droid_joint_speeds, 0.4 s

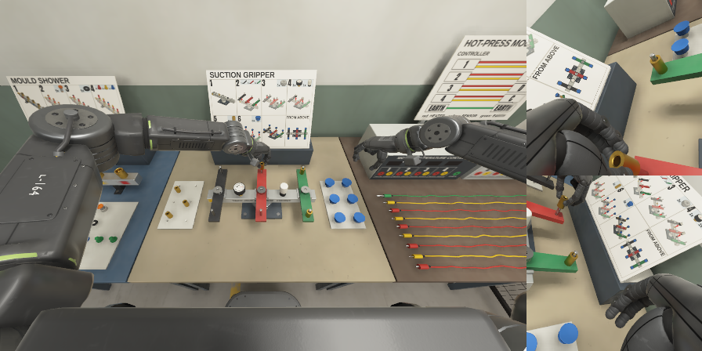R joints 108 76 -119 103 104 -42 -20, 508 -329 224, 0 1 -100, 77 64 0, 40, tips 13 13 105, 20 65 105, 5 66 105, -8 33 55, -18 32 50. L joints 93 25 -114 91 70 -34 35, 563 3 156, 0 0 -100, -71 71 0, 11, tips 12 -28 105, 20 -51 105, 6 -52 105, -9 -36 47, -18 -35 43. Torso joints 803. Base. Head 0 52. Camera 129 -2 646, 61 0 -79, 0 -100 0

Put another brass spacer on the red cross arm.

[0.00, 0.00, 0.00, 0.00, 0.00, 0.00, 0.00, 0.50, 0.000, 0.000, 0.000, 0.000, 0.000, 0.000, 0.000, 0.000, 0.000, 0.000, 0.000, 0.000, 0.000, 0.000, 0.000, -0.06, -0.01, -0.01, -0.03, -0.06, 0.03, 0.02, 1.00, 0.000, 0.000, 0.000, 0.000, 0.000, 0.000, 0.000, 0.000, 0.000, 0.000, 0.000, 0.000, 0.000, 0.000, 0.000, 0.000, 0.000, 0.000, 0.000, 0.00, 0.00]
